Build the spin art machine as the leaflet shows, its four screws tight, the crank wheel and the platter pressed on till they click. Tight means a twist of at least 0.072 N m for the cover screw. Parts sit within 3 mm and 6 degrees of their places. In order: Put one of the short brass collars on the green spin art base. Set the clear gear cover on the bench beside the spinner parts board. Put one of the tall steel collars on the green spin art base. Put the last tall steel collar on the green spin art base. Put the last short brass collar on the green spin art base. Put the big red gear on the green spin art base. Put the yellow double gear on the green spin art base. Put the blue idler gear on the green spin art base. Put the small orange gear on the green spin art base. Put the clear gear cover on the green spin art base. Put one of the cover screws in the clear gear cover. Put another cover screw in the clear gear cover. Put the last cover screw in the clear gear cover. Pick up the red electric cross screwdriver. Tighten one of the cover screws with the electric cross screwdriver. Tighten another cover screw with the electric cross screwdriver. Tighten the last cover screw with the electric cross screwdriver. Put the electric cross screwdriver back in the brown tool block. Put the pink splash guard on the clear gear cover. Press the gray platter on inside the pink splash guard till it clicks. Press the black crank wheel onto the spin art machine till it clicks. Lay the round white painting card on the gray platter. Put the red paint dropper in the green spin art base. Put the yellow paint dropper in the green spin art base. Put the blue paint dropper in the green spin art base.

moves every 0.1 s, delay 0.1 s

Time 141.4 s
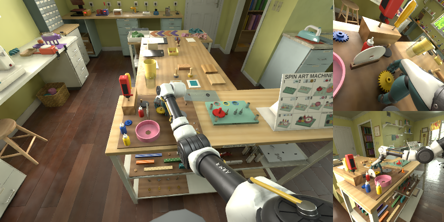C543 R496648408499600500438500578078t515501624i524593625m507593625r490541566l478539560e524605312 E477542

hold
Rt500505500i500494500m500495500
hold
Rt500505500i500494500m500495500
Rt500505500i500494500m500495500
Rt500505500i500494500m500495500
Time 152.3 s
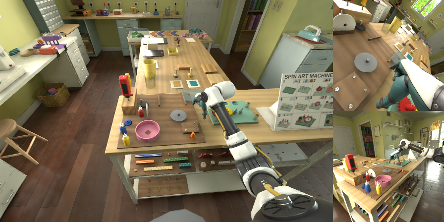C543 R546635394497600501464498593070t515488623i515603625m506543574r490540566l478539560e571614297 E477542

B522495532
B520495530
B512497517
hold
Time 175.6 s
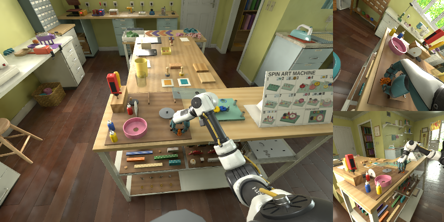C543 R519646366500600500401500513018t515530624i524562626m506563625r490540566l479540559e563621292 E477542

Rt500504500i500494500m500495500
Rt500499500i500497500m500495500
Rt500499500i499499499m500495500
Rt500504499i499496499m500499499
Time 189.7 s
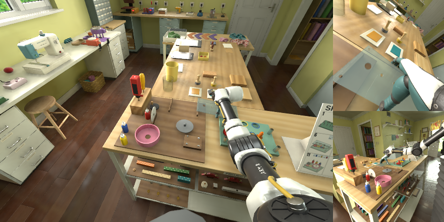C543 R580652414490600501522501598096t515471613i521619616m504619618r487620613l471615594e565604310 E477542

Rt500501501i500496502m500500499r500497502l500497502
Rt500510504i500489504m500497500r500497501
R499498498t501522508i499482506m500492501r500495502
Rt501525509i499482506m500491502
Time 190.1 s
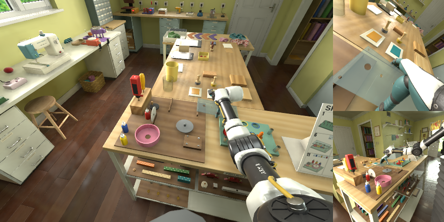C543 R580652414490600501522501598096t515474616i521617618m504616619r487616616l472610598e565604310 E477542

Rt501526508i499477508m500487504r500495502l500496503
Rt500531508l500495504
Rt500530508i500479507
Rt499526507i500481506m500490502
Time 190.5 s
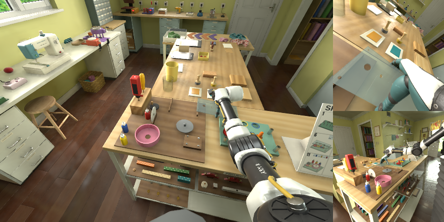C543 R580652414490599501522501598096t516476617i521615619m504613621r487614617l472607600e565604310 E477542

Rt499521506i500483506m500491502r501497501
Rt499517505i500485505m500493502r501498501
R499497498t499514504i500486505
R499495499t499512504i500487505m500493502
R499493499t498510503
R500492499t497509503i500487505
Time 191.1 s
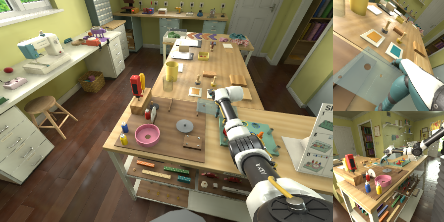C543 R579652414490599501522501598096t516477617i521616618m504614621r488615617l472605602e565604310 E477542

R500493498t497508502i500488505m501493501r500497501
Rt497507502
Rm501494502
Rt497506502
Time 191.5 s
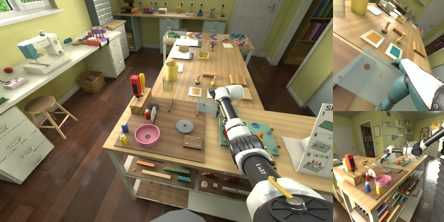C543 R579650413490599501522501598096t516477617i521617618m504615621r488616617l472605602e566604309 E477542

Rt497505501i500488505
R497488496m500494501
R492474493500498500500t497504500i500489504
R485464487500496499500t497502500
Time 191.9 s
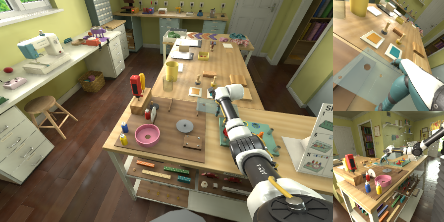C543 R579648413490600501522501598096t516477617i522617618m504615621r488616617l472605602e566604309 E477542

R478462481500494498500
R473464477499493498500t497505502i500486506m500493502
R472465477499493498500t497509503i500484506m500492502r500496502
R477472481499494498500t497511504
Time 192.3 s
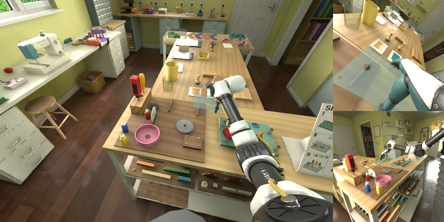C543 R570634406493600500514501599096t515477617i522617619m504615621r488616617l472605602e571607304 E477542

R488485490t497509503i499486505
Rt498507502i499487505m500493501r500495502
Rt498506502i499488505m500494502
Rt498505501m500494501
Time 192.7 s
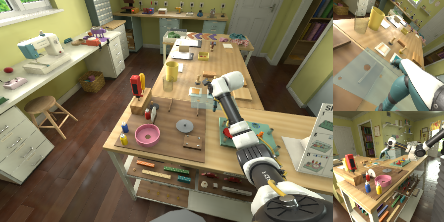C543 R566629403494600499510501600096t515477617i521616619m504614621r488615617l472605602e572608303 E477542

Ri500489504m501495501 B499500499
Rt497503500r500496501 B491499490
Rt497502500i500489504m501495501 B476498474
B461497459
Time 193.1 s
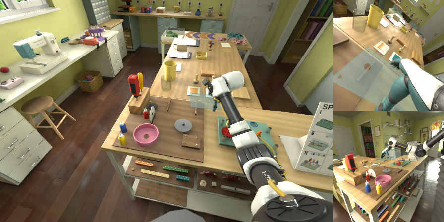C544 R566629402494600498510502600096t516477617i521617618m504615621r487615617l472605602e572607302 E477542

Rt496505501i500486505m500494501 B453497450
R503494493t497508503i500485506m500493502 B453497449
Rt497509503 B459497456
B474498472
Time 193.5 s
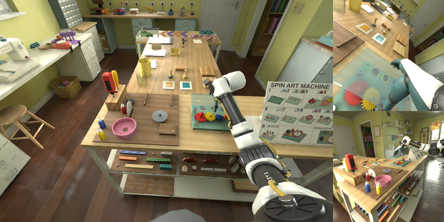C543 R566628402494600500510501600096t515477617i522616619m504615621r487615617l472605602e569608307 E477542

Rt498506502i499487505m500494501
Rt498504501i499488505m500495501r501496501
Rt498502500i499489504r501497501
hold
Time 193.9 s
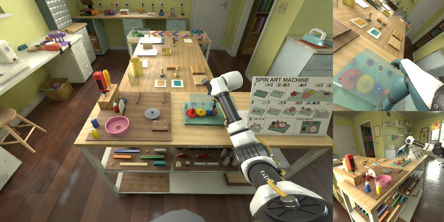C543 R565629403494600499510502600096t515477617i521616619m504614622r488615617l472605602e571608304 E477542

Ri500490504m501496501r500498501
Ri500489504r500497501
Rt497506502i500487505m500494501
Ri499486505r500496502
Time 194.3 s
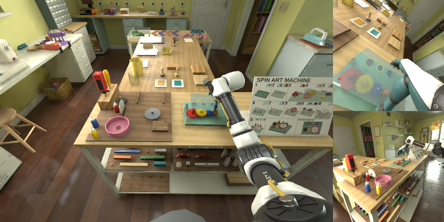C543 R566628402494600499510501600096t515476617i522616619m504615622r488615617l472605602e572608303 E477542

Rt498507502
Rt498506502i499487505
Rt498505501i500488505r500495502
R491498492500498499500t497504501
